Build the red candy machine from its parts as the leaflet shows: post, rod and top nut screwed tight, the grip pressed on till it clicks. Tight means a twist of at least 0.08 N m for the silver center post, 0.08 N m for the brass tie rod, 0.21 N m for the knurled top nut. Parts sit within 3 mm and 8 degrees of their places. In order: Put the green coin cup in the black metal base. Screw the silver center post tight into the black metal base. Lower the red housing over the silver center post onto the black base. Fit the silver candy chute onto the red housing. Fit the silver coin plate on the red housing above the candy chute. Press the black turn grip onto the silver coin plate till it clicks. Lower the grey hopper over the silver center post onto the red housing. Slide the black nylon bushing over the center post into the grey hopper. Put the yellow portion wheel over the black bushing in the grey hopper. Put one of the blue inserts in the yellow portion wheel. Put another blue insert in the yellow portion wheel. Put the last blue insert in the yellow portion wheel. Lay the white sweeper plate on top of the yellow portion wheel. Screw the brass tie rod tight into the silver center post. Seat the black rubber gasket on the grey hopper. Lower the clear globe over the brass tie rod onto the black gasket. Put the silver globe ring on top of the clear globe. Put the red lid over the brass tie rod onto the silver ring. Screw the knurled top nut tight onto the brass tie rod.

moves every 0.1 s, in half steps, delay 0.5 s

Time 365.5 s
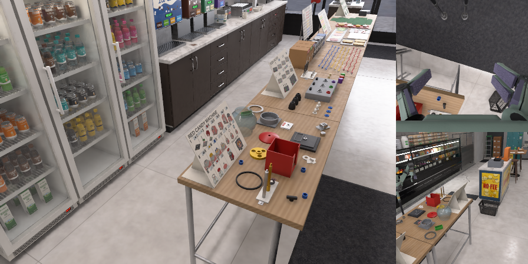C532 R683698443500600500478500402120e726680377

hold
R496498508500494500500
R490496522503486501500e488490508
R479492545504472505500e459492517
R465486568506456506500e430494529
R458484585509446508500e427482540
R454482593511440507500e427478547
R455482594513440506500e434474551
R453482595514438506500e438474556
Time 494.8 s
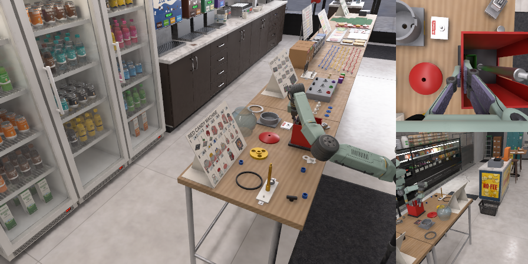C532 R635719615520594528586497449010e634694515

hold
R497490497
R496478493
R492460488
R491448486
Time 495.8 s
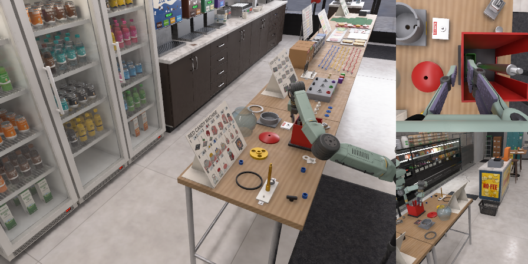C532 R633712613520594528586497449022e635691514

R564500595475464500500
R568506585475464502500
R576514578475464502500
R583528555478464505500
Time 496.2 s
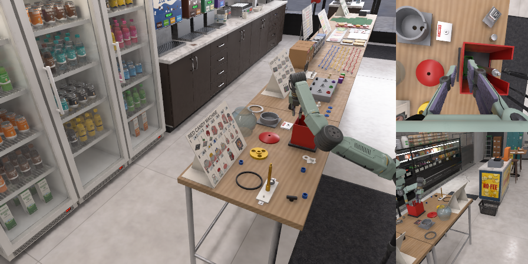C532 R638704622519596520592490463034e643683529

R592540538478464505500
R595552520477464507500
R599556514477464505500
R599556512479464507500
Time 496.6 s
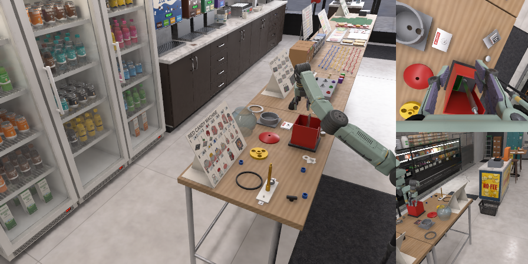C532 R652706640516598507598485490060e662681555

R596556511479466507500
R583556509482472508500
R565552506485476507500
R539538504490484503500
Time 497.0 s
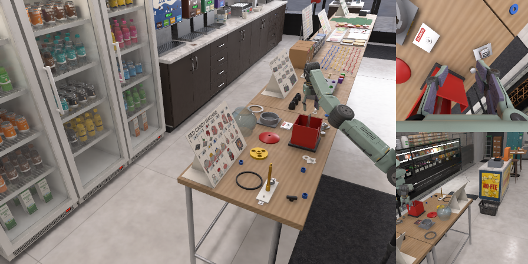C532 R672715646512599494598490518060e671684564

R520528502
R504514501
hold
hold
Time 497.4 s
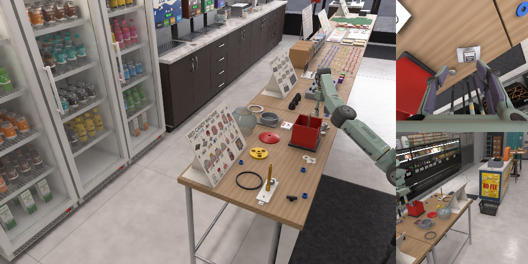C532 R688726648509598484592498538060e678688571

R501500502500500500500
hold
hold
hold
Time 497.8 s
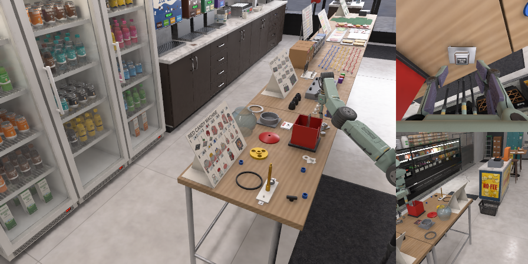C532 R692731648509598481590500543060e679690572

R500508500
R500518500
R498534501500498500500
R498546501
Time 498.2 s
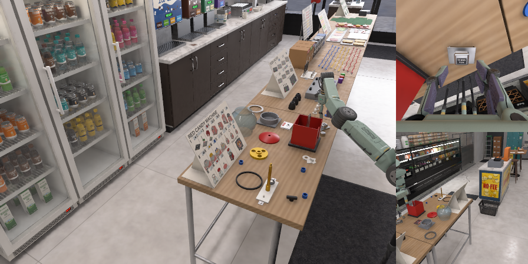C532 R692731648509598481590500543060e679690572

R497546499
R500540500
R500526500
R500514500
R498506501
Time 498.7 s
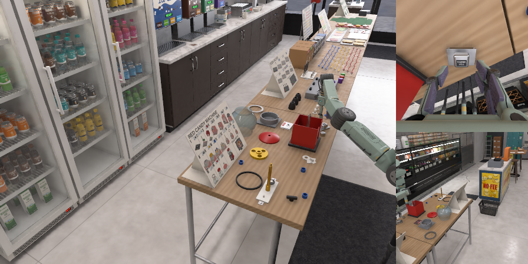C532 R692737648509598481590500544060e676693572

hold
R500500500
R500498500500500500468
hold
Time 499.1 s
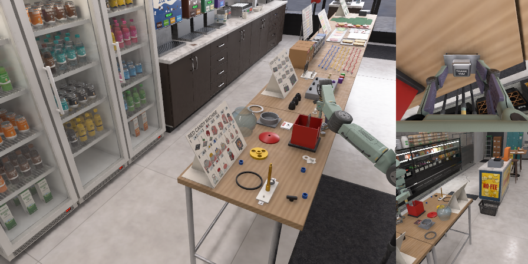C532 R692743648509598481590500544060e674696571

R500500500
hold
hold
hold
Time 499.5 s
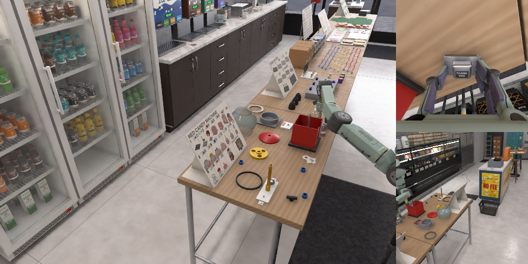C532 R692743648509598481590500544058e674696571

hold
hold
hold
hold
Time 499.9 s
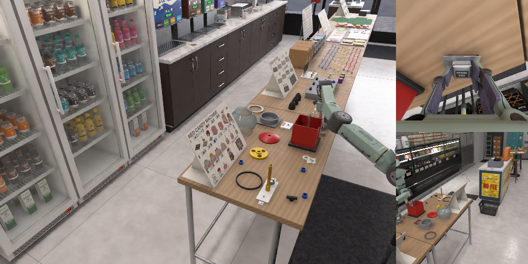C532 R692743648509598481590500544039e674696571

R500494500
R499484498503500501500
R494470494504498507500
R485460486508494512500
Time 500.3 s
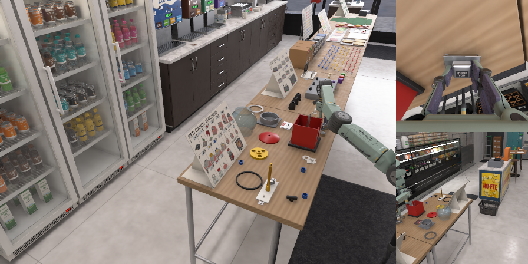C532 R692743648509598481590500544039e674696571

R471456476516490522500
R457456465523488532500
R453458458527486538500
R457464457526484536500e454450431
R467474469519488527500e466478452
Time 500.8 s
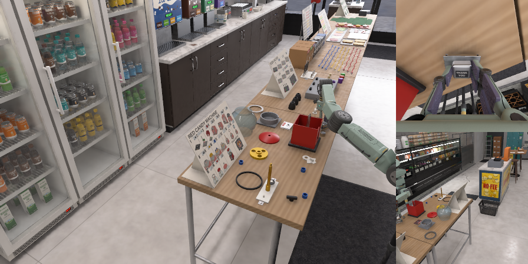C532 R691739648506598483589502545039e672692569

R477482480512492519500e480490471
R489492491505496509500
R497496497
hold
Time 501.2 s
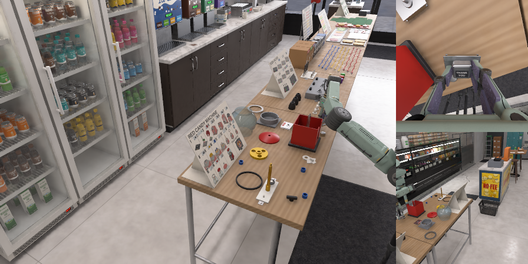C532 R683731640483599500583514554039e661680554

hold
B499500500
B491500500
B476501500
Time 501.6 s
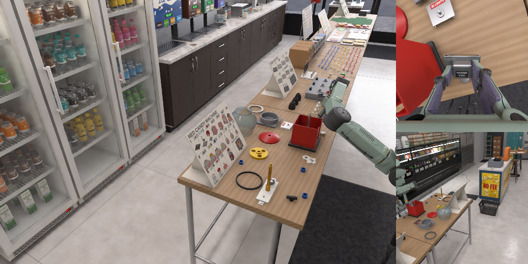C532 R678728636471596507578519560039e659678550

B460501500
B451500500
B453500500
B463500499
B479500499
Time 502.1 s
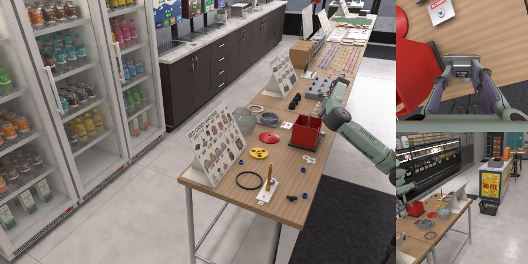C532 R681728634472596506578519560039e662678548

hold
hold
hold
hold
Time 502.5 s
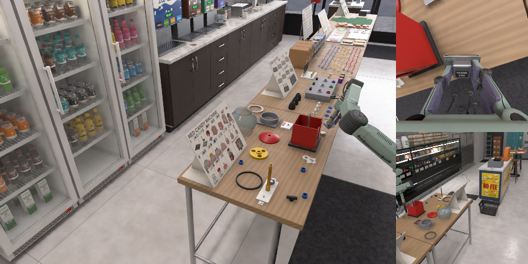C532 R699727625471596507578519560039e679678539

hold
hold
hold
hold
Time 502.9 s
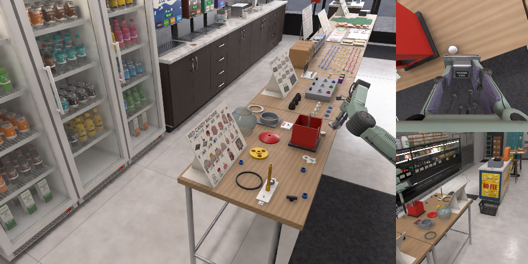C532 R700728624472596507578519560039e680678538

R495488491506498506500e491502490
R485476480513494515500e479498475
R473456462526490527500e469490455
R464440448535486537500e463484438
R459428440543484543500e463486432
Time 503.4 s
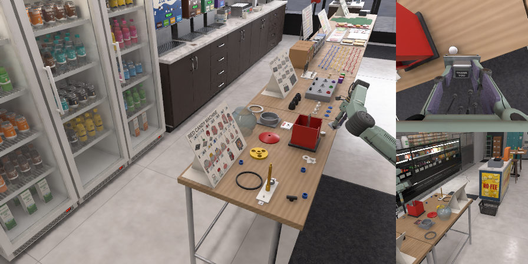C532 R700728624472596507578519560039e680678538

R454424437545484542500e470478428
R452424436550484543500e476472419
R449434441550486543500e473490429
R439456448550488543500e470506432
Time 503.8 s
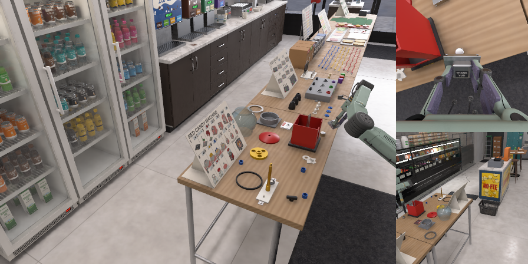C532 R695719617454586521570521568039e674677529

R429478456548490539500e471508430
R433502467542494533500
R447520479531498524500
R470524491517498513500
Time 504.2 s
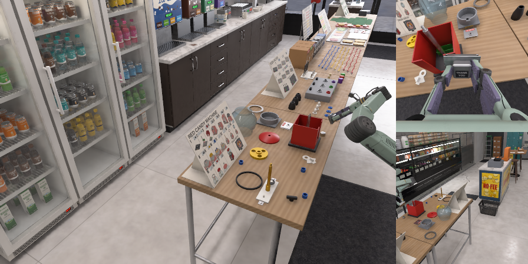C532 R687706605431561538558516580039e668673513

R486518496
R497510499
R500504500500500500500
hold
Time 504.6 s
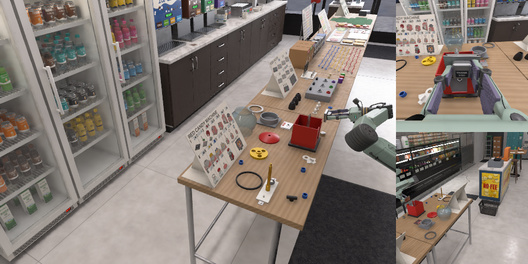C532 R672703596416524549551501586039e663676500

R500500500
hold
hold
hold
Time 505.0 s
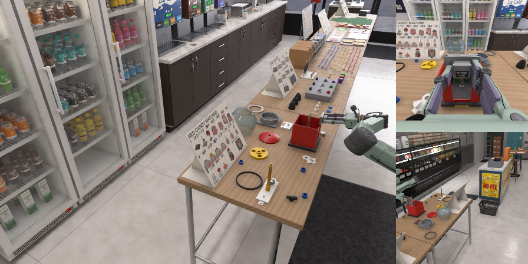C532 R670706596416521549551500586039e662677500

R500502500
R500506500
R500512500
R500514500
R500512500
R500506500
hold
